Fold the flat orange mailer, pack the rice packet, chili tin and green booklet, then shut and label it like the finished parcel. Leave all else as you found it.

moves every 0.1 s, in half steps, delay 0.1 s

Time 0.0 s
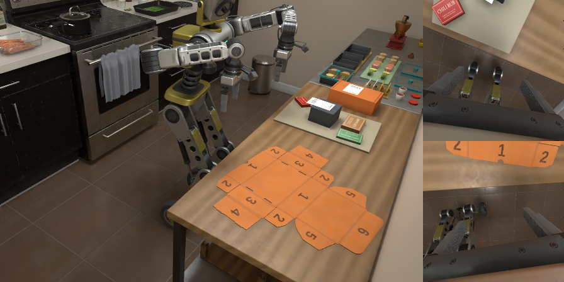C534 R528658549500600500461500408110e457619550 L589659628500600500461500408110e599608700

hold
B500500498
B500500493
B500500485
B500500478
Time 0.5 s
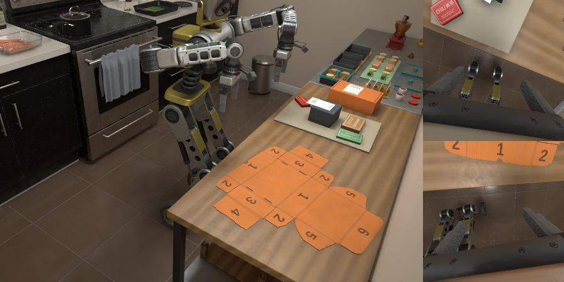C534 R526658549500600500459500409110e456619550 L589659627500600500459500409110e599608699

B500500471
L499500499 B500500464
R497500500 B500500457
B500500450
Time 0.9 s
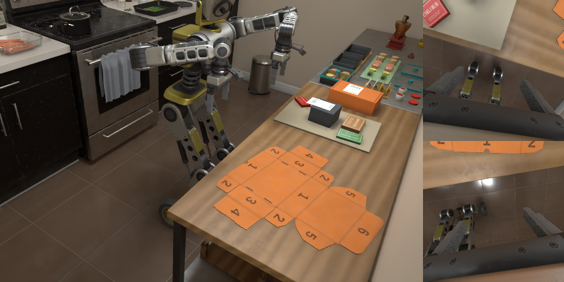C534 R514658547500600500451500413110e446619554 L584659619500600500451500413110e601608690

B500500444
B500500439
B500500435
B500500430
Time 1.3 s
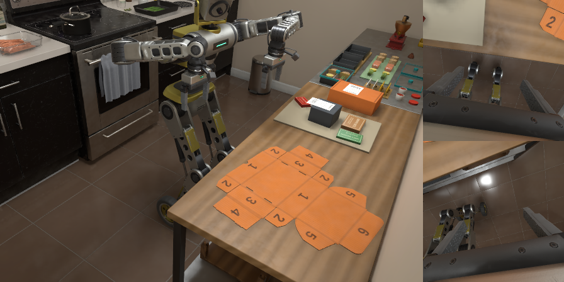C534 R492658546500600500437500423110e427619564 L573659605500600500437500423110e602608673

B500500426
L499500499 B500500423
R497500500 B500500420
B500500418
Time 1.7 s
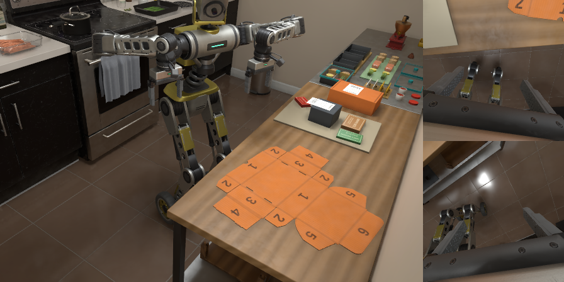C534 R468658550500600500423500436110e405619582 L559659591500600500423500436110e600608650

B500500416
B500500416
B500500416
B500500416
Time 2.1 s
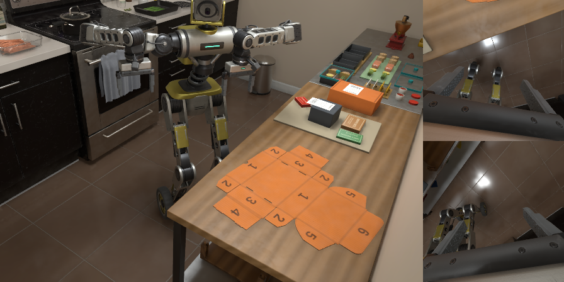C534 R435658563500600500408500461110e386619608 L534659577500600500408500461110e591608625

B500500417
B500500419
B500500422
B500500425
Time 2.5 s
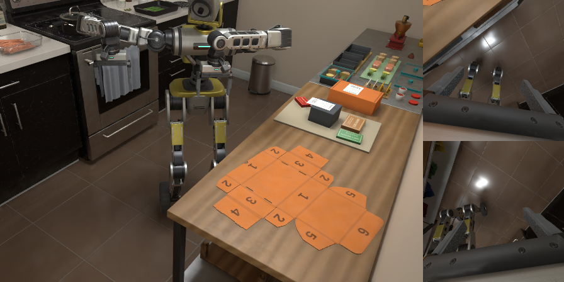C534 R410658582500600500401500484110e374619638 L509659571500600500401500484110e577608604

B500500429
B500500433
R501500499 B500500438
B500500443
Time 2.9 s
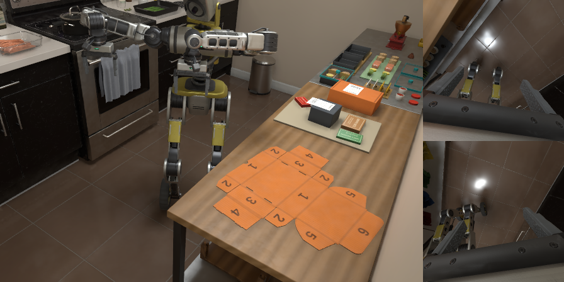C534 R395658600500600500400500503110e370619666 L491659571500600500400500503110e560608588

B500500449
B500500455
L503500500 B500500462
B500500469
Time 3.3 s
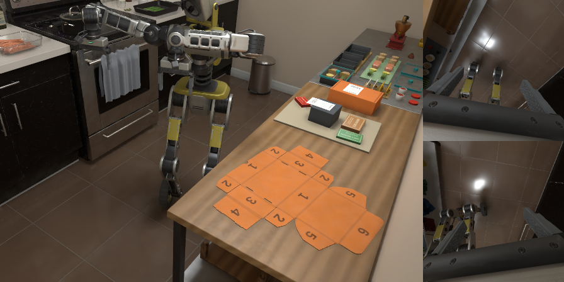C534 R384658619500600500402500520110e370619686 L473659574500600500402500520110e547608579

R501500499 B500500475
B500500482
L501500499 B500500490
B502500497
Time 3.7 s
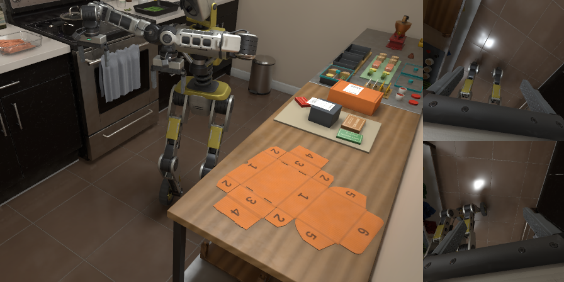C534 R381658626500600500404500527110e372619696 L467659576500600500404500527110e540608576

R501500499 B508500500
B519500501
B531500500
B542500500
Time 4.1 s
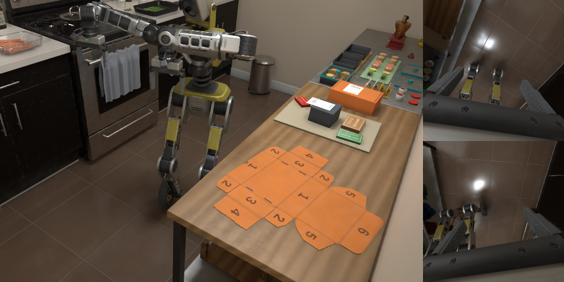C534 R380657622500600500404500527110e371619692 L466659571500600500404500527110e538608572

B550500500
B557500500
B562500500
B566500500
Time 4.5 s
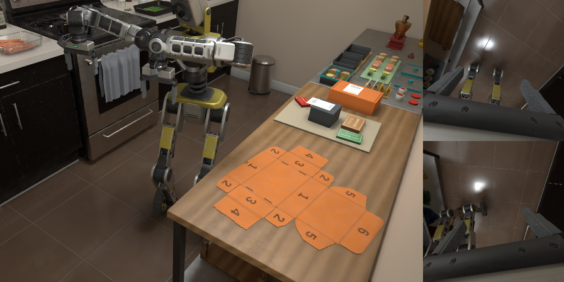C534 R373658600500600500404500527110e365619673 L460659549500600500404500527110e533608552

B567500500
B566500500
B563500500
B558500500
